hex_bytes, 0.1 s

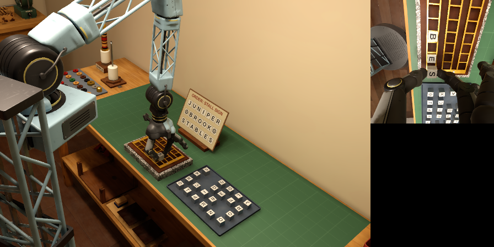R -51 997 1249, 3 100 3, 78 -4 63, 20, tips 0 -23 176, 30 110 167, 0 20 178, -30 110 168. Camera 1094, 3 56 83, 100 -5 0

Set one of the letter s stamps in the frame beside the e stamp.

8047FC851800800800F6D800800800800800800800800800800800800
